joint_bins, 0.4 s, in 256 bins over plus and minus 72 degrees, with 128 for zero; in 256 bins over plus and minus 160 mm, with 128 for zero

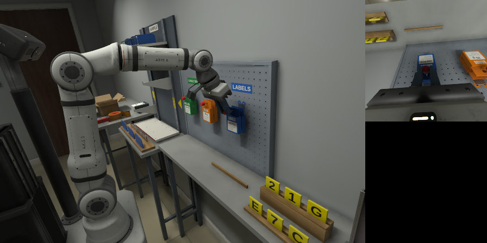R joints 2 1 99 5 55 -11, 572 0 292, 43 5 -90, -13 99 0, 16. Torso joints 330. Base. Camera 170 -624 543, 32 88 -35, 92 -38 -13

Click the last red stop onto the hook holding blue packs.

128 130 126 128 128 128 1 128 128 128 128
